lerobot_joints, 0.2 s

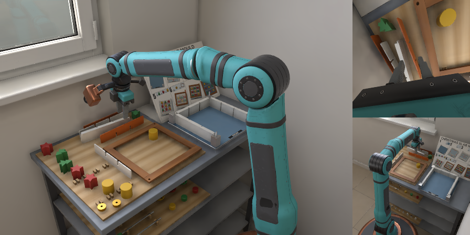R joints 16 8 95 -4 69 -75, 736 -212 113, 11 -10 -99, -86 49 -14, 37. Camera 114 743 753, 32 -80 -51, -93 -38 1
{"j1.pos": 16.3, "j2.pos": 8.3, "j3.pos": 95.1, "j4.pos": -3.8, "j5.pos": 68.7, "j6.pos": -75.4, "grip.pos": 33}

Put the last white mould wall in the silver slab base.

{"j1.pos": 13.3, "j2.pos": 11.8, "j3.pos": 91.6, "j4.pos": -3.5, "j5.pos": 67.1, "j6.pos": -71.8, "grip.pos": 33}
